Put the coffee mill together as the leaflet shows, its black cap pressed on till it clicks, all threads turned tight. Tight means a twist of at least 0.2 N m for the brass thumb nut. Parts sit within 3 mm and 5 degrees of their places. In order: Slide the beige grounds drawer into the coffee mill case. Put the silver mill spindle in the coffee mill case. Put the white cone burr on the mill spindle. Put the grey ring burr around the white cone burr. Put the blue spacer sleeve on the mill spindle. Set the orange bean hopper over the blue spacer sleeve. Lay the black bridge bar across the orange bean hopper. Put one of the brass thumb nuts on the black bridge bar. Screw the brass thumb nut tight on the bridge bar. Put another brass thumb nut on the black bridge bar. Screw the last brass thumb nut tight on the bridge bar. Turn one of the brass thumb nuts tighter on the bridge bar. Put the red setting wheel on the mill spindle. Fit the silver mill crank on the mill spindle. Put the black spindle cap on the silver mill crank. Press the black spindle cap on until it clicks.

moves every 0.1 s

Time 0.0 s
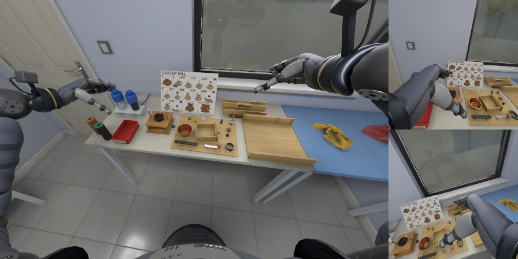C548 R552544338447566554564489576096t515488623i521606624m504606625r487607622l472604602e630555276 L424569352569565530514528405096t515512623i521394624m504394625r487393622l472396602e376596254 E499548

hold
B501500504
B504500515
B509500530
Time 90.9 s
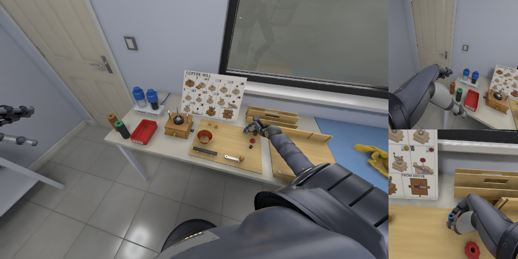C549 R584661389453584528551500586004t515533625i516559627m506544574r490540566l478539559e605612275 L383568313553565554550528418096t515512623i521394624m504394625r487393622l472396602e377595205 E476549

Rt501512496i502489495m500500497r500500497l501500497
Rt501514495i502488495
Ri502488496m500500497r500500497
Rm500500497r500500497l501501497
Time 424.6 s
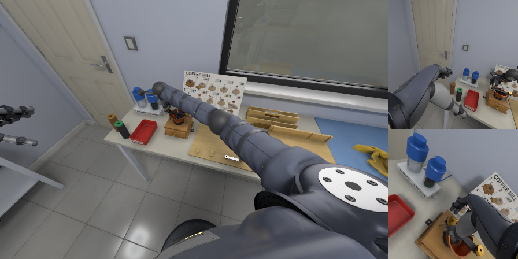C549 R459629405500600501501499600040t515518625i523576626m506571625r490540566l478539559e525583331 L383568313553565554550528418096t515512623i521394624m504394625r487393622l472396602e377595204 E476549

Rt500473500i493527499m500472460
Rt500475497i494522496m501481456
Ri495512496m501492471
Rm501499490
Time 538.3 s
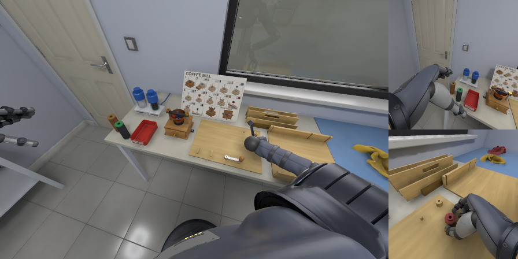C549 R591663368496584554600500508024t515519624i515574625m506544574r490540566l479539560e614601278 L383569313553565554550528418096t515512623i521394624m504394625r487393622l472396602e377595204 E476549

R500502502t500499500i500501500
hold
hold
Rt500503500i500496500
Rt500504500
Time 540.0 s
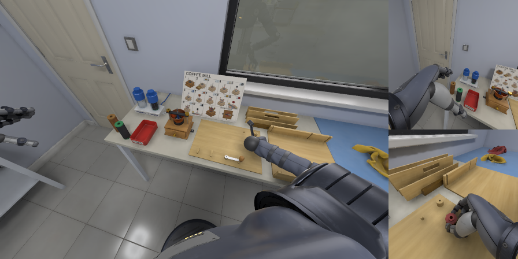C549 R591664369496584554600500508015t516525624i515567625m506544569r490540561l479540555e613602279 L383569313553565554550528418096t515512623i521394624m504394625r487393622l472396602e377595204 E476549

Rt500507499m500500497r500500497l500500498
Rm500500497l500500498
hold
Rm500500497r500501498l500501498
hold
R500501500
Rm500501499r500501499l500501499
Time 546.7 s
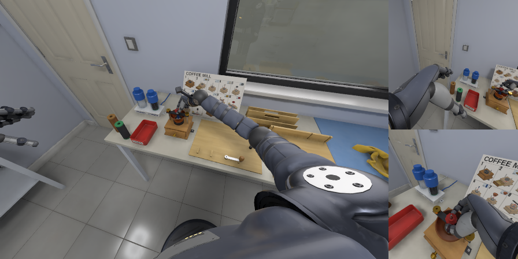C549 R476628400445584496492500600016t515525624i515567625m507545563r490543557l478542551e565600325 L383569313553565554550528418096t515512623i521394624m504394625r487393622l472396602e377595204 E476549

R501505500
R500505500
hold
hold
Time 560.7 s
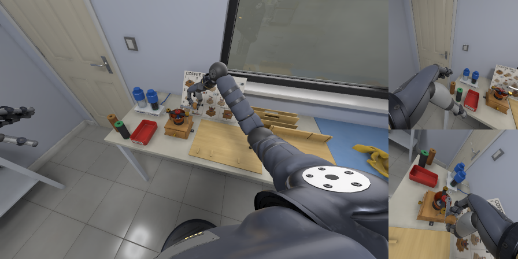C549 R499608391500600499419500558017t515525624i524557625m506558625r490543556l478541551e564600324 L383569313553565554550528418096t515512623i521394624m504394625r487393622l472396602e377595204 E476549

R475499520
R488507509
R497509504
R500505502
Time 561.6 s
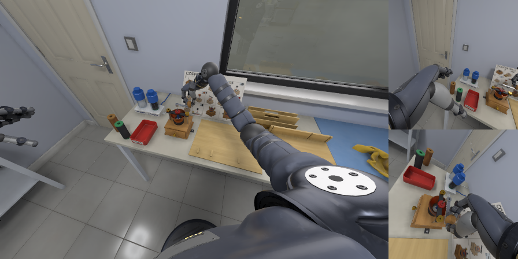C549 R493611396500600500419500559017t515525624i524557625m506558625r490543556l478541551e557598327 L383569313553565554550528418096t515512623i521394624m504394625r487393622l472396602e377595204 E476549

R500501499502495500500
R500504498503492499500
R500508498502494499500
R500510499
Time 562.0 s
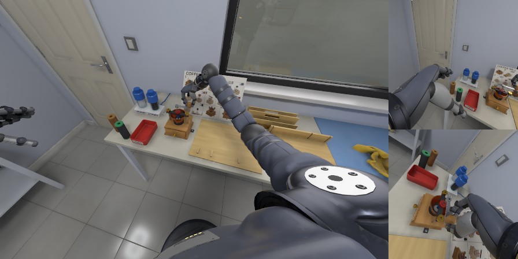C549 R493613395501600503415499552017t515525624i524557625m506558625r490543556l478541551e558598327 L383569313553565554550528418096t515512623i521394624m504394625r487393622l472396602e377595204 E476549

R500508500
R500504501
R501502503501495500500
R501502504501492500500
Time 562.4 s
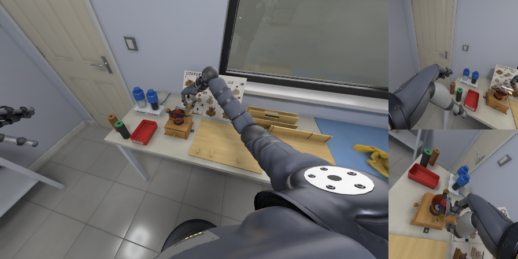C549 R493615396501600503414499551017t515525624i524557625m506558625r490543556l478541551e558599326 L383569313553565554550528418096t515512623i521394624m504394625r487393622l472396602e377595204 E476549

R500502501500499500500
R499502496500507500500
R498501493500511500500
R499501493500510500500
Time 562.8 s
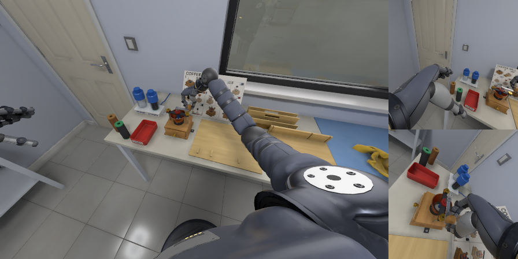C549 R493616395501600503416499554017t515525624i524557625m506558625r490543556l478541551e558600325 L383569313553565554550528418096t515512623i521394624m504394625r487393622l472396602e377595204 E476549

R500501498500502500500
R501502504500493500500
R502501508500489500500
R502502507500490500500
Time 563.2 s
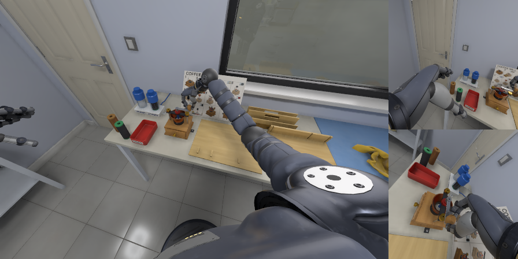C549 R493617396501600503413499549017t515525624i524557625m506558625r490543556l478541551e558599326 L383569313553565554550528418096t515512623i521394624m504394625r487393622l472396602e377595204 E476549

R501502501500498500500
R499502495500506500500
R499503495500506500500
R500503498
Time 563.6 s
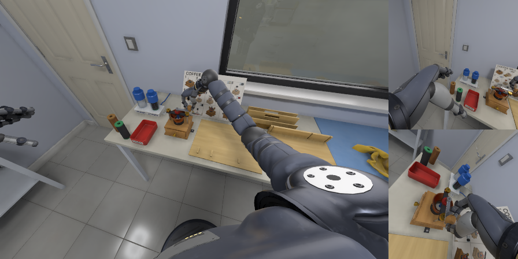C549 R493618396501600503414499551017t515525624i524557625m506558625r490543556l478541551e558600325 L383569313553565554550528418096t515512623i521394624m504394625r487393622l472396602e377595204 E476549

hold
hold
hold
hold
R500499499500501500500
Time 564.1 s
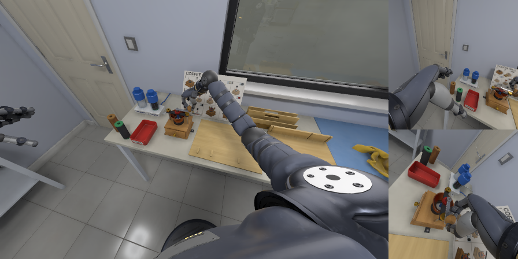C549 R493619395501600503414499552017t515525624i524557625m506558625r490543556l478541551e558601325 L383569313553565554550528418096t515512623i521394624m504394625r487393622l472396602e377595204 E476549

R500499499500502500500
R500500499
hold
hold
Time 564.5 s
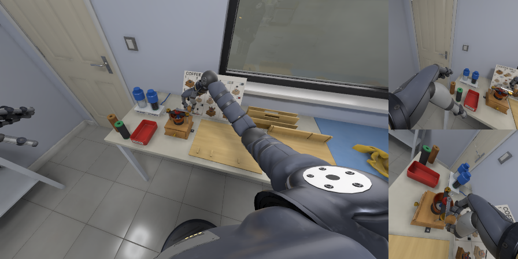C549 R493619395501600503415499553017t515525624i524557625m506558625r490543556l478541551e558601325 L383569313553565554550528418096t515512623i521394624m504394625r487393622l472396602e377595204 E476549

Rt504524492
hold
hold
Rt501512497i498493498m499494497
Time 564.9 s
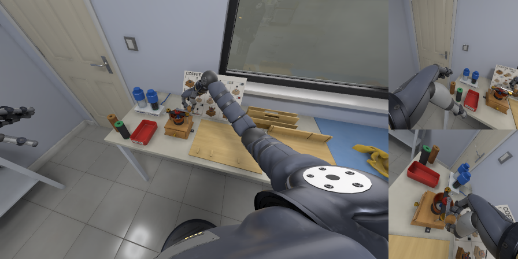C549 R493619395501600503415499553017t516526624i524558626m506558625r490543556l478541551e558601325 L383569313553565554550528418096t515512623i521394624m504394625r487393622l472396602e377595204 E476549

Rt499500500i500499500m500499500
Rt500498500i500501500m500501500
Rt500497500i500503500m500503500
Rt500497500i500504500m500504500
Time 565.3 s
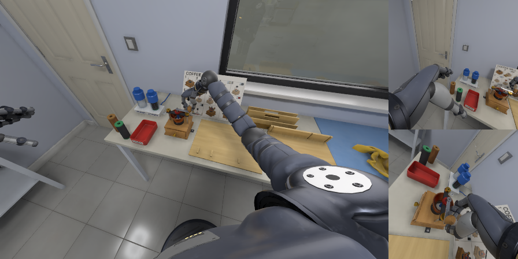C549 R493619395501600503415499553023t516522624i524560626m506560626r490543556l478541551e558601325 L383569313553565554550528418096t515512623i521394624m504394625r487393622l472396602e377595204 E476549

Rt500494500i500512500m500512500r500499502l500499501
Rt500492500i500513500m500513500r500497503l501498505
Rt500495500r500498506
Rt499500500r500499504l501498504
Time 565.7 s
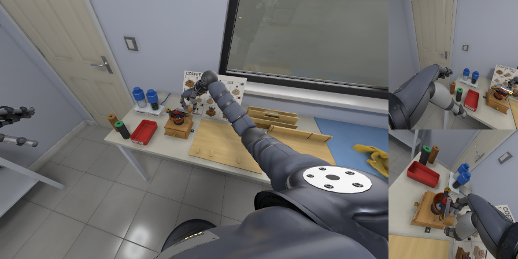C549 R493619395501600503415499553042t515515624i524573626m506573626r490540560l479539555e558601325 L383569313553565554550528418096t515512623i521394624m504394625r487393622l472396602e377595204 E476549

Rt500505500r500500503l500500504
Rr500500502l500500504
Rt500503500r500500502
Rr500500502
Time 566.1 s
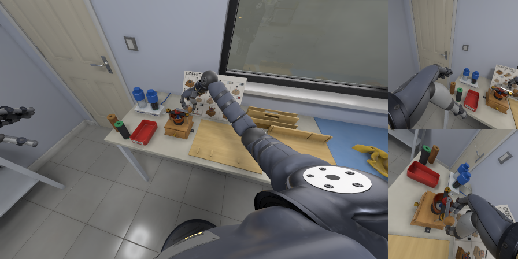C549 R493619395501600503415499553038t515520624i524574626m506573626r490540563l479539559e558601325 L383569313553565554550528418096t515512623i521394624m504394625r487393622l472396602e377595204 E476549

Rr500500502
Rr500500502
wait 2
R500487500
R500475500
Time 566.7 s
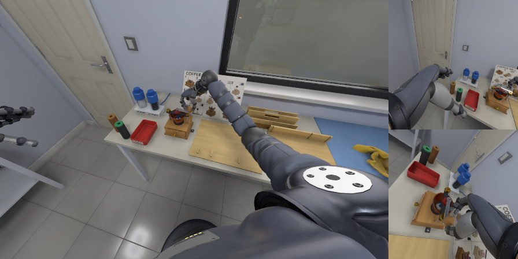C549 R493617395501600503415499553038t515520624i524574626m506573626r490540565l479539560e558600325 L383569313553565554550528418096t515512623i521394624m504394625r487393622l472396602e377595204 E476549

R500480500
hold
hold
hold
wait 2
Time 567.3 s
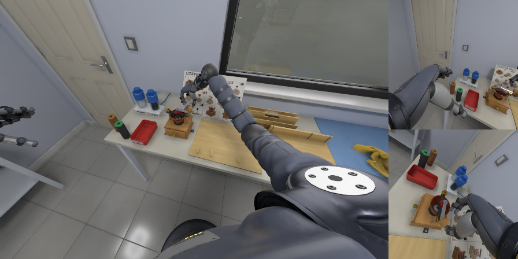C549 R493612395501600503415499553038t515520624i524574626m506573626r490540565l479539560e558598327 L383569313553565554550528418096t515512623i521394624m504394625r487393622l472396602e377595204 E476549

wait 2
R500501500t500499500i499501500m500499499
Rt500493501i498509501m499490495
R500500500t500481501i496521501m499478479
Rt500473500i495527499m500472460
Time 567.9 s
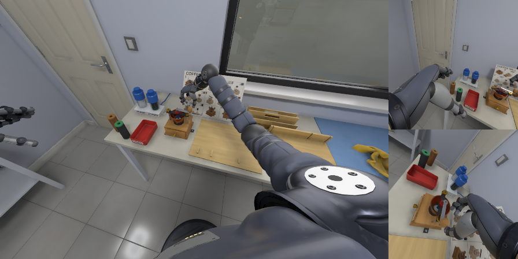C549 R493612395501600503415499553045t515513625i522583627m505562619r490540565l479539560e558598327 L383569313553565554550528418096t515512623i521394624m504394625r487393622l472396602e377595204 E476549

Rt500475498i494523497m501480460
Ri494512496m501492474
Rm501500488
Rm500501494
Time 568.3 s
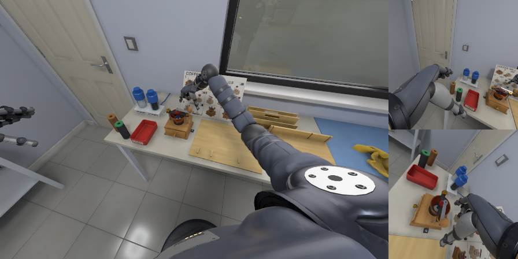C549 R493612395501600503415499553069t515489623i515602625m506543578r490540565l479539560e558598327 L383569313553565554550528418096t515512623i521394624m504394625r487393622l472396602e377595204 E476549

hold
Rt500499500i500504499
hold
hold
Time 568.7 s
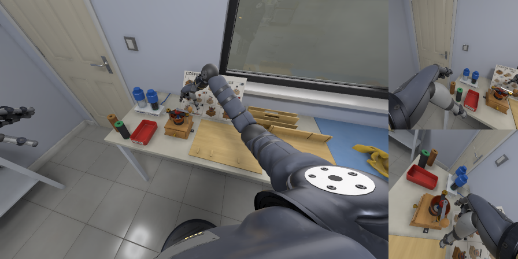C549 R493612395501600503415499553071t515488623i515603625m506544575r490540565l479539560e558598327 L383569313553565554550528418096t515512623i521394624m504394625r487393622l472396602e377595204 E476549

R516490494499507503500t500505502i500494501
R533481487498514506500t500513501i500488501
R541486483498516507500t500513501i500488501
R542497483498515507500t500512500
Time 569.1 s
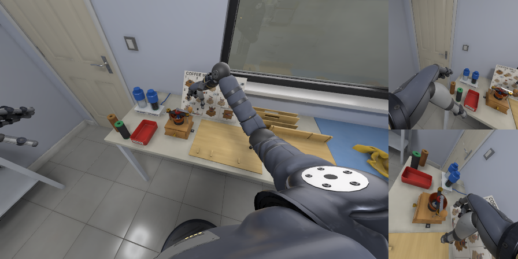C549 R504607391494600502425494566054t515499625i515592626m506544575r490540565l479539560e568602322 L383569313553565554550528418096t515512623i521394624m504394625r487393622l472396602e377595204 E476549

R538506485498515506500t500511500i500492499
R533511487498515506500t500512500i500490500
R532514487498516507500t500512500i500490500e522519469
R536516486498516507500t500511500i500489500
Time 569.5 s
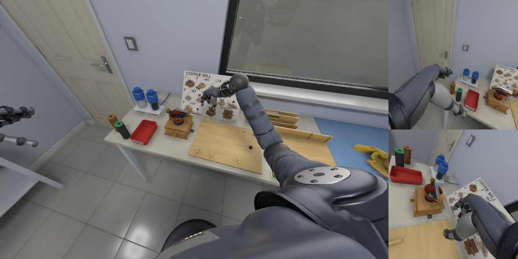C549 R519611384484599502444489582036t515512624i515582626m506544575r490540565l479539560e580610310 L383569313553565554550528418096t515512623i521394624m504394625r487393622l472396602e377595204 E476549

R538519484498516507500t500510500i500489500
R540520484498516507500t500501500i500497500m500500499
R540521484498516507500t501509498i501490498m500500497r500500499l500500498
R539521484497516506500t500503500i500498500m500499500r500500501l501500500
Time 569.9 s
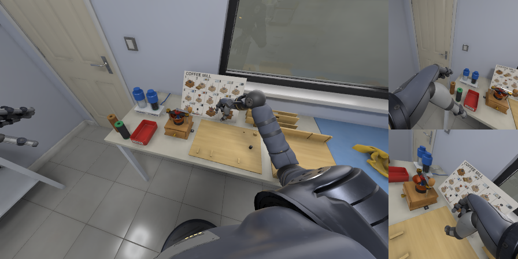C549 R536619377474596505467486593024t515520624i515573625m506544574r490540565l479539559e589617292 L383569313553565554550528418096t515512623i521394624m504394625r487393622l472396602e377595204 E476549

R538520484497516506500t501507499i501491498m500499499r499500500l500500499
R539520484498516507500t499499501i499502501m500500501r500500501l500500501e502514458
R540521484498516507500e498513458
R539521483498516506500i499504501
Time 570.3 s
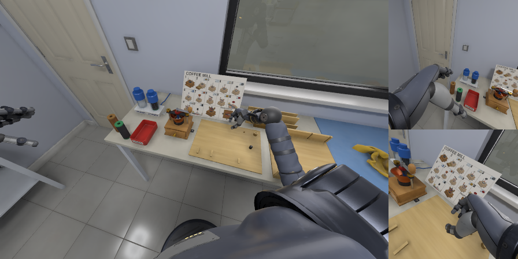C549 R553628371465593509492488599018t515523624i515570625m506543573r490540566l478539559e591623273 L383569313553565554550528418096t515512623i521394624m504394625r487393622l472396602e377595204 E476549

R539521483498516506500t500499500m500500501
R539521484498516507500
R538520484498516507500
R538520484498516507500
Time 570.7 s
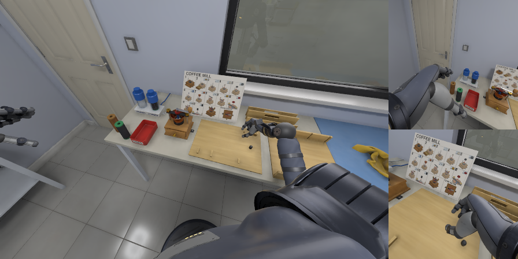C549 R570637364458590516518491598020t515522624i515572626m506543574r490540566l478539559e589626257 L383569313553565554550528418096t515512623i521394624m504394625r487393622l472396602e377595204 E476549

R539521483498516506500
R539521483498516506500
R538521484498516507500
R534521485498515507500
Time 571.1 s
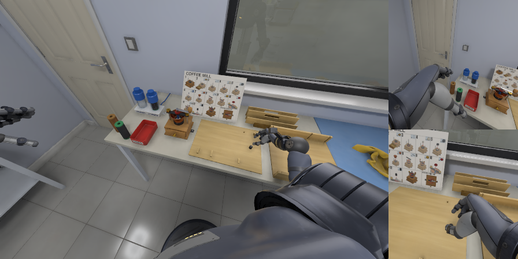C549 R587646357454585524542497591020t515522624i515572626m506543574r490540566l478539559e584627247 L383569313553565554550528418096t515512623i521394624m504394625r487393622l472396602e377595204 E476549

R520518492499510504500
R505515499499505501500
R498511502
R498506502
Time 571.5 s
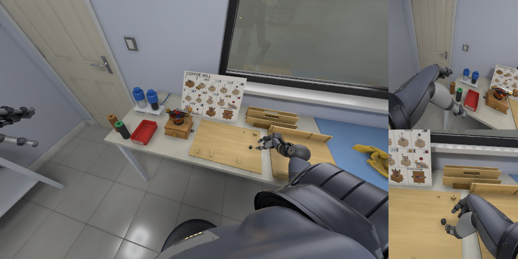C549 R592653355453584527551500586020t515522624i515572626m506543574r490540566l478539559e581628244 L383569313553565554550528418096t515512623i521394624m504394625r487393622l472396602e377595204 E476549

hold
hold
R500500500
hold
hold
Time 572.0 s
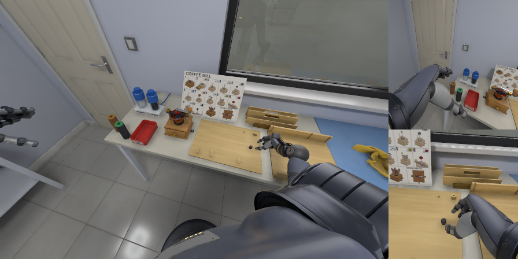C549 R592653355453584527550500586020t515522624i515572626m506543574r490540566l478539559e581628245 L383569313553565554550528418096t515512623i521394624m504394625r487393622l472396602e377595204 E476549

R496507502
R492514504
R492515504
R493513504t500503500i500497500e497501501
